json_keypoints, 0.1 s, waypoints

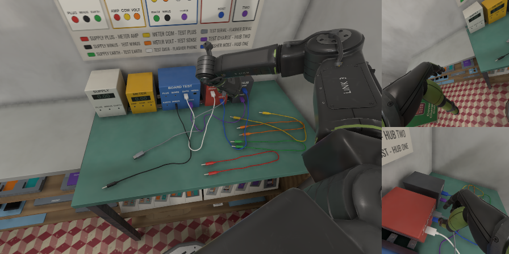R 537 -452 114, 40 -18 -90, -39 -92 1, 14, tips 15 26 124, 15 68 126, 7 43 72, -10 40 63, -22 40 58. L 333 326 258, 0 0 -100, -100 0 0, 96, tips 15 12 123, 21 -106 124, 4 -106 125, -13 -107 122, -28 -104 102. Base. Head -29 49. Camera 91 -38 576, 57 -32 -76, -49 -87 0
{"right": {"points": [488.3, -430.3, 221.6, 543.4, -436.4, 113.8, 530.1, -468.1, 114.2], "thumb": [14.9, 26.2, 124.2], "index": [15.5, 68.3, 125.7], "middle": [6.5, 42.9, 71.8], "ring": [-9.7, 40.5, 63.4], "little": [-21.8, 39.8, 57.8]}, "left": {"points": [333.5, 326.9, 378.1, 275.0, 326.5, 258.3, 391.0, 326.5, 257.9], "thumb": [15.0, 12.0, 123.1], "index": [21.1, -105.7, 124.2], "middle": [4.0, -106.2, 125.3], "ring": [-12.5, -106.9, 121.5], "little": [-28.1, -104.4, 102.2]}, "base": [0.0, 0.0, 0.000], "head": [-0.510, 0.864]}

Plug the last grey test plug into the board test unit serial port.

{"right": {"points": [474.3, -419.0, 234.2, 529.1, -425.6, 126.3, 515.4, -457.9, 126.9], "thumb": [15.2, 25.7, 124.9], "index": [15.4, 67.8, 125.7], "middle": [6.5, 43.2, 72.9], "ring": [-9.7, 40.6, 63.7], "little": [-22.1, 40.7, 56.4]}, "left": {"points": [332.4, 326.6, 378.3, 274.2, 326.7, 258.4, 390.2, 326.6, 258.2]}, "base": [0.1, 0.0, 0.001], "head": [-0.522, 0.864]}
